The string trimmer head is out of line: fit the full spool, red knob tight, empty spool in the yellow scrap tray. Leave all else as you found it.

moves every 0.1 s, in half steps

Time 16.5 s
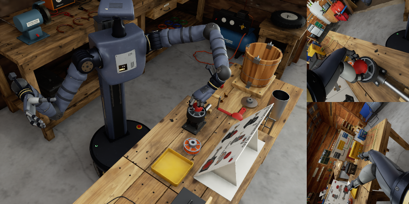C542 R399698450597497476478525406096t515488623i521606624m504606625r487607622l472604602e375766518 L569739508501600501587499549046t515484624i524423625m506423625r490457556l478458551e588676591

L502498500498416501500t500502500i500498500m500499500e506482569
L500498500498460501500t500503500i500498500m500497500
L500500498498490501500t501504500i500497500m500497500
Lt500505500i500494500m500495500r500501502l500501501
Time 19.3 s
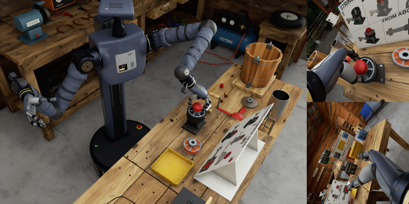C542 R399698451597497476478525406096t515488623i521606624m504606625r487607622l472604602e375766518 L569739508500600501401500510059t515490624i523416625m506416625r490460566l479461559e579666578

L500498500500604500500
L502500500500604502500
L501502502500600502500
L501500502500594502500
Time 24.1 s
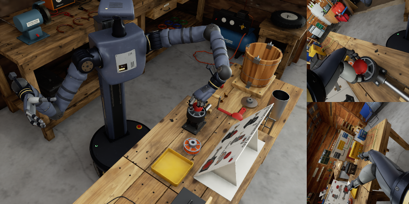C542 R400698451597497476477525406096t515488623i521606624m504606625r487607622l472604602e375766518 L569739509500600500592500540059t515490625i524416626m506416625r490461563l479461558e589678592

L499500498500606500500
L498498500500606500500r500499501l500500501e467510401
L498500500500606500500r500499501
L498500500502604499500r500499501
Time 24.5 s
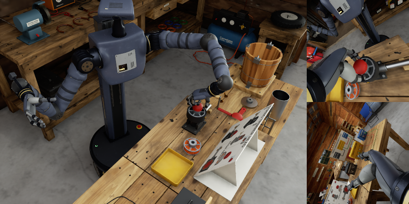C542 R399698451597497476477525406096t515488623i521606624m504606625r487607622l472604602e375766518 L569739508499600499588500453059t515490625i524416626m506416625r490460565l479461560e583682572

L500500500502604499500
L500500500500606498500r500500501e460490445
L498500500500606498500e459470457
L498498500500606498500e465462475
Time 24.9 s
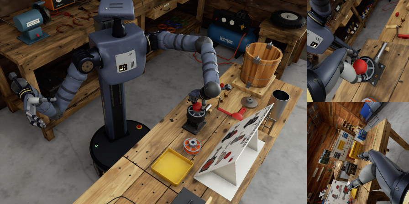C542 R400698450597497476477525406096t515488623i521606624m504606625r487607622l472604602e375766518 L569739508499600499527500404059t515490625i524416626m506416625r490460566l479461560e574680560

L500498500500604498500e470454489
L501498502500604498500
L501498502500604498500
L500500500500604498500e503468523
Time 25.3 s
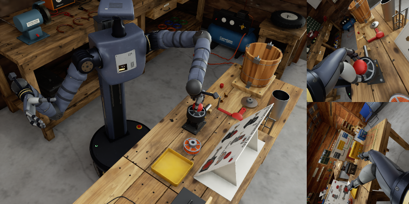C542 R399698450597497476477525406096t515488623i521606624m504606625r487607622l472604602e375766518 L569739508500600500450500413059t515490625i524416626m506416625r490460566l479461560e571671560

L500500500500604500500
L500498500500604500500
L500498500500604500500
L500500500500604500500
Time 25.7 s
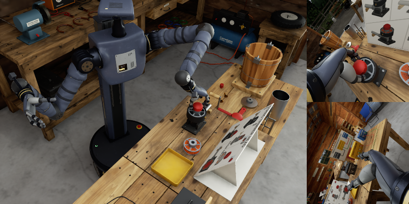C542 R399698450597497476478525406096t515488623i521606624m504606625r487607622l472604602e375766518 L569739508500600500403500476059t515490625i524416626m506416625r490460566l479461560e575666570

L500500502500604500500
L500500502500604500500
L500500500500604500500
L502500500500604500500
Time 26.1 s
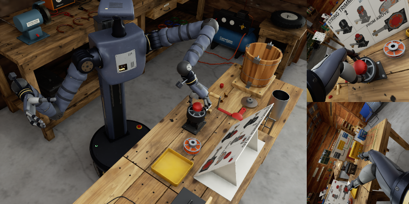C542 R399698451597497476478525406096t515488623i521606624m504606625r487607622l472604602e375766518 L568739508500600501415500553059t515490625i524416626m506416625r490460566l479461560e584668587

L501500502500600502500
L501500502500596502500e525532584
L502502500498590501500t500496500i500504500m501504500
L502500499498582501500t500495500i500505500m501505500
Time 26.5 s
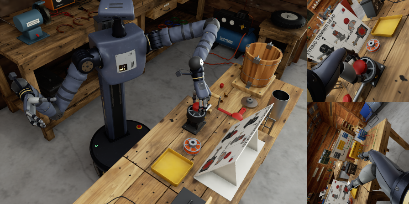C542 R400698451597497476477525406096t515488623i521606624m504606625r487607622l472604602e375766518 L568739508501600501464500593058t515490625i524417626m506417625r490460566l479461560e590675605

L502500499500574502500i500505500m500505500
L502500499500564502500t500496500i500505500m500505500
L504500499500538502500t500501500i500501500m500501500
L502500500500506502500t500494499i500502499m500502499r500500499l500500499
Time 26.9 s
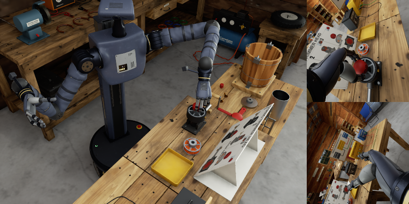C542 R400698451597497476477525406096t515488623i521606624m504606625r487607622l472604602e375766518 L569739508500600500509500600049t516487625i524422626m506422625r490460566l479461560e591680609

L500500500500466500500t500484497i499507499m500506498r500500497l500500497
L500500500500438500500t501475495i499512498m499511497l501500497e498494485
L500500500500424500500t502476495r500500497
L500500498500412500500t503475495i498514498m500513497r500500497l501499498
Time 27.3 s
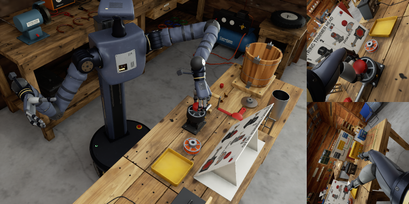C542 R400698451597497476477525406096t515488623i521606624m504606625r487607622l472604602e375766518 L569739508500600500462500593044t514483624i524424625m506424624r490460562l479461556e591679606

L500500498500404500500t503477495m500512497r500500497l501500498
L500500498500400498500t503478496i498512498m500511498r500500497l500500498
L500500498502396499500t503480496i499510498m500509498r500500497l500500498
L500500498502394500500t503482497i499509499m500508499l500500498
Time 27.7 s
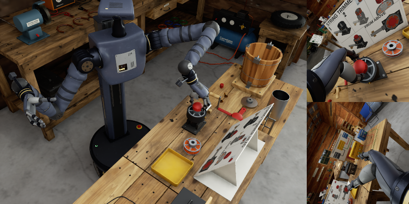C542 R399698451597497476477525406096t515488623i521606624m504606625r487607622l472604602e375766518 L569739508500600500409500541045t514484624i524425625m506425625r491460559l479460554e587673590

L500500500502394500500t503484498i499508499m500506499r500499498l500499498e459482406
L500500500502394500500t503485498i499507499
L500500498502394499500t503486498m500505499r499499499l500499499e458494420
L500500498502396500500t503487498i499506499r499499499l500499499e454488427
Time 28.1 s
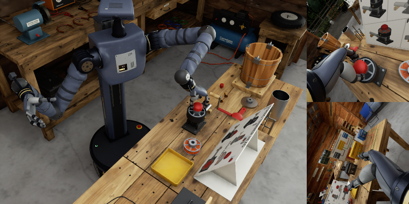C542 R399698451597497476477525406096t515488623i521606624m504606625r487607622l472604602e375766518 L569739508500600499404500472045t514485624i524424625m506424625r490459557l479459552e578670571

L500500500502394500500e456490438
L500500498502394500500r500499499l500499499
L500500498500394500500r500498499
L500500498500394502500
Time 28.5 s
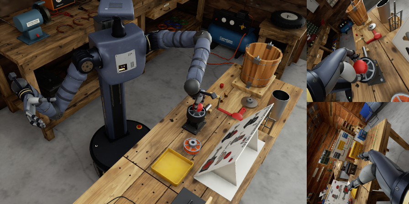C542 R399698451597497476477525406096t515488623i521606624m504606625r487607622l472604602e375766518 L569739508501600500462500407045t514484624i524424625m506424625r490457556l478458551e571672561

L500500498500394502500t504486498i499508499m500507498e496524483
L500500498500394502500t504485498
L500500498500396502500
L502500499500396502500
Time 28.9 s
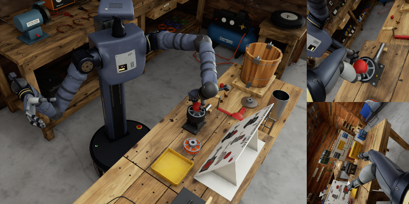C542 R399698451597497476477525406096t515488623i521606624m504606625r487607622l472604602e375766518 L568739508501600500540500408045t516483624i524423626m506424625r490457556l478458551e572677559

L502500499498394501500
L502500500498394501500e537498552
L502500500498394501500
L502500499498394501500
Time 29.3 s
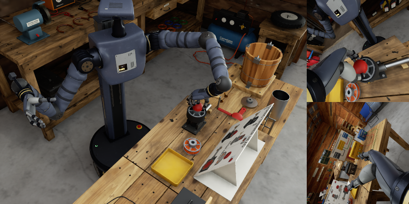C542 R399698450597497476477525406096t515488623i521606624m504606625r487607622l472604602e375766518 L569739508501600500589499455045t516484624i524423626m506424625r490457556l478458551e580678569

L502500500498394501500
L502500500498394501500t500486498
L502500500498394501500t500490499i499506499m500505499e529490602
L502500500498392501500t500497500i500502500m500501500e525498601
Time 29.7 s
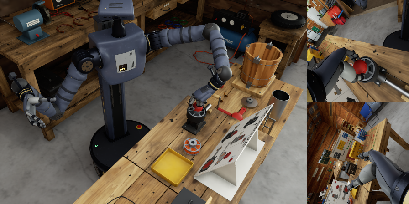C542 R399698451597497476478525406096t515488623i521606624m504606625r487607622l472604602e375766518 L569739508501600501591499542045t516484624i524423625m506424625r490457556l478458551e587675589

L502500500498404501500t501501500i500499500m500499500
L502498500498444501500t501502500i500497500m500498500
L500500498498480501500t501503500i500496500m500497500
Lt501504500i500496500m500496500
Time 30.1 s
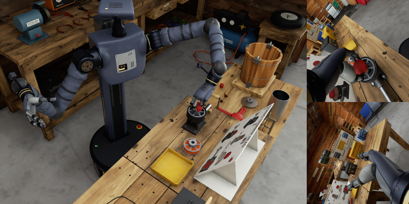C542 R399698451597497476477525406096t515488623i521606624m504606625r487607622l472604602e375766518 L569739508500600500570500571051t516486624i524420626m506421625r490457556l478458551e589673600

Lt500504500i500496500m500495500r500501502l500501501
Lt499503500r500502506l501502505
L500498502500510500500m501498500r500501504l500502504
L500500500500548498500r500503504l501501506
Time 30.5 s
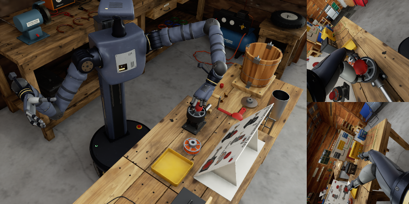C542 R399698451597497476477525406096t515488623i521606624m504606625r487607622l472604602e375766518 L569739509500600500575500566059t516490625i524416626m506416625r490459561l478460555e589674600

L500500500500588498500t499500500r500502504
L500502498500604500500l501501504
L500500498502604500500l500500502
L498500500502604500500r500499501l500500501
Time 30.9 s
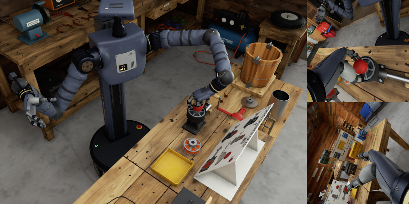C542 R400698450597497476477525406096t515488623i521606624m504606625r487607622l472604602e375766518 L569739508500600500600500495059t515490624i524416626m507416625r490461565l479461560e587680583

L498500500500606500500r500499501
L498500500500606500500r500499501
L500500500502606499500e456498427
L500500500502604499500
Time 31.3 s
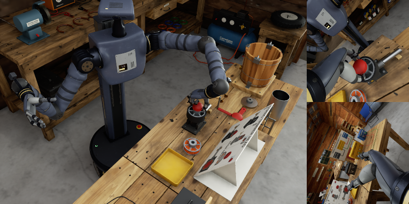C542 R400698450597497476477525406096t515488623i521606624m504606625r487607622l472604602e375766518 L569739508499600499573500431059t515490624i524416626m507416625r490460566l479461560e579682565

L500498500500604498500e460474455
L500498500500606498500
L500496502500606498500e467452484
L500500502500604498500
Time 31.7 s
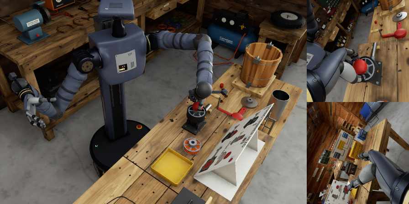C542 R400698450597497476477525406096t515488623i521606624m504606625r487607622l472604602e375766518 L569739508499600500492499400059t515490624i524416626m507416625r490460566l479461560e571675558

L502498500500604498500
L500500500500604500500e501466523
L500500500500604500500
L500498500500604500500
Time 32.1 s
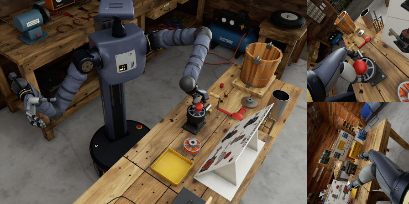C542 R399698450597497476477525406096t515488623i521606624m504606625r487607622l472604602e375766518 L569739508499600500422500437059t515490624i524416626m507416625r490460566l479461560e571668563

L500498500500604500500
L500500502500604500500
L500500502500604500500
L500500500498604500500
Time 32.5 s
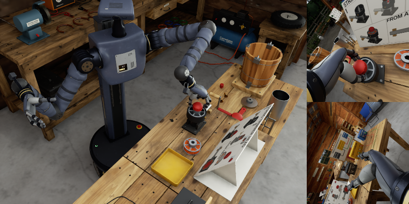C542 R399698451597497476478525406096t515488623i521606624m504606625r487607622l472604602e375766518 L569739508500600501401500512059t515490624i524416626m507416625r490460566l479461560e578666577

L502500500498604500500
L501500502500604500500
L500500502500602502500
L502500500500596502500
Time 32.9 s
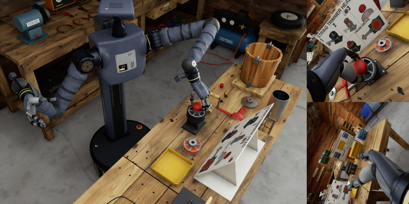C542 R400698451597497476478525406096t515488623i521606624m504606625r487607622l472604602e375766518 L568739508500600501439499579059t515490624i524416626m507416625r490460566l479461560e587671597

L502500500500592500500t500498500i500502500m500502500e518532568
L502500500500584502500t500495500i500505500m500505500
L502500499500576502500
L504502499500568502500t500496500i500505500m500505500
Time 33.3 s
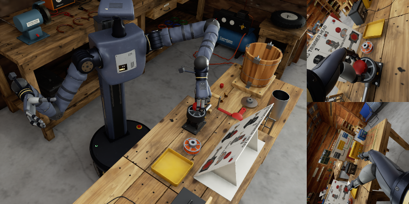C542 R399698451597497476477525406096t515488623i521606624m504606625r487607622l472604602e375766518 L568739508501600501497499600051t515486625i524421626m507421625r490460566l479461560e591678608

L504500499498542501500t500496500i500505500m500505500
L502500499498512501500t500501500i500506500m500505500
L500500500500474500500t499500500i500501500m499500500
L500502502502442500500t499490499i499504499m500503499r500500499l500500499e498492489
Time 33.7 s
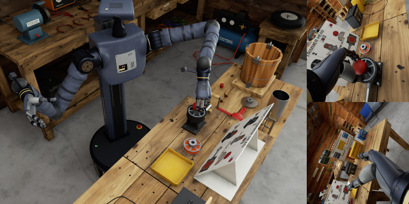C542 R400698451597497476477525406096t515488623i521606624m504606625r487607622l472604602e375766518 L569739508500600500501500600048t515487625i524424626m506424625r490460566l479461560e591679609

L500500502502426500500t501479496i499508498m500507498r500500497l500500497
L502500500500416500500t503473494i498513497m500512496l501500497
L502500499500406500500r500500497
L500500498500400500500t503474494i498515497m500514496r500500497l501499498
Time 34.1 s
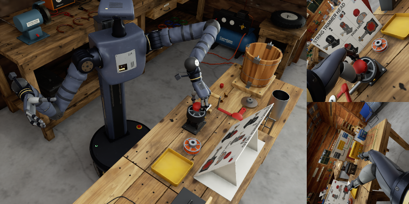C542 R399698451597497476477525406096t515488623i521606624m504606625r487607622l472604602e375766518 L569739508500600501434499575044t515483624i524424625m506424624r490460562l479461557e590676600

L500498498500396500500t502474494m500513497l500500498
L500498498500394500500r500500497l500500498
L500500498500394500500l500500498
L500500498500396500500r500499497l500499498e460490412
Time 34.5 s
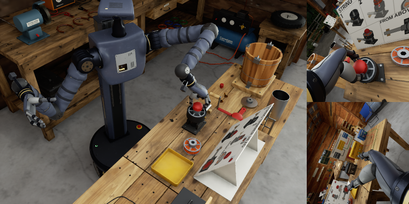C542 R399698451597497476477525406096t515488623i521606624m504606625r487607622l472604602e375766518 L569739508500600500400500506044t514484624i524425625m506425625r490460559l479460554e583671581

L500500500502396500500
L500500500502394500500t505473494i498513498l500499498e454488427
L500500500502394500500r499499499e452484437
L500500498500394500500
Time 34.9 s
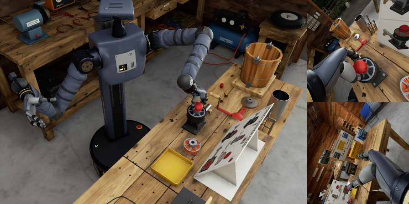C542 R399698451597497476477525406096t515488623i521606624m504606625r487607622l472604602e375766518 L569739508500600500426500433044t514484624i524425626m506424625r490459557l478459552e573669565

L500500498500394502500
L500500498500394502500i498514497r500499499l500499499e489524470
L500500498500394502500
L500500498500394502500
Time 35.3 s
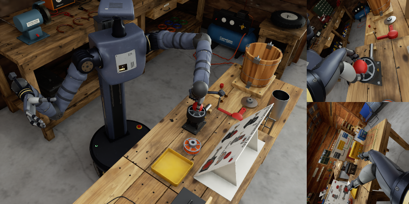C542 R399698451597497476477525406096t515488623i521606624m504606625r487607622l472604602e375766518 L569739508500600500497500400044t515484624i524425626m506424625r490458556l478458551e571674558

L500500498498394501500
L502500499498394501500
L502500499498394501500e527506531
L500500498498394501500
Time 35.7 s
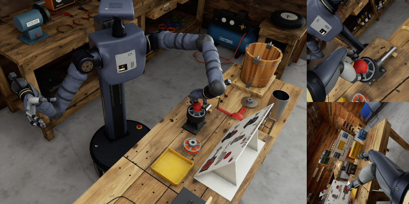C542 R399698451597497476477525406096t515488623i521606624m504606625r487607622l472604602e375766518 L569739508501600500562500421044t515483624i524424626m506424625r490458556l478458551e575678562

L502500499498394501500
L502500499498394501500
L502500500498392501500
L502500500496392501500
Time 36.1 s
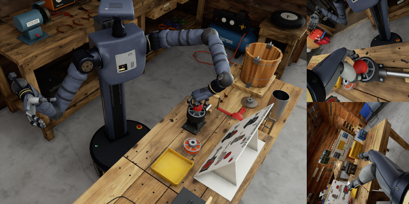C542 R399698450597497476477525406096t515488623i521606624m504606625r487607622l472604602e375766518 L569739508501600501600499500044t516484624i524425625m506425625r490458556l478458551e584677577

L502498499496394501500e531490602
L502500500498394501500e525498601
L502498500496398501500
L502494500496434501500e506490559
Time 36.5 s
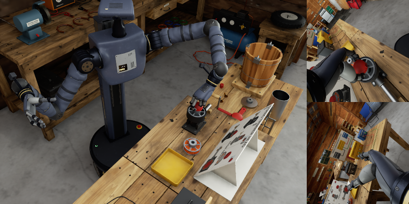C542 R399698451597497476477525406096t515488623i521606624m504606625r487607622l472604602e375766518 L569738508501600501574499568044t516483624i524424625m506425625r490458556l478458551e588674597

L500490500498474501500
L502494499498494501500
L502496499
hold
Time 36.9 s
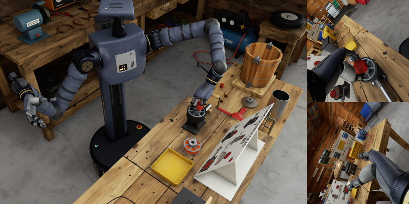C542 R400698450597497476477525406096t515488623i521606624m504606625r487607622l472604602e375766518 L569737508500600500570500572044t517484624i524424625m506425625r490458556l478458551e589674601

hold
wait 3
Ri501500500r500494501l500499500
Ri502500500m501500500r500467498l502482507 Lt501473494r500499500
Rm502500500r502439474l505451500
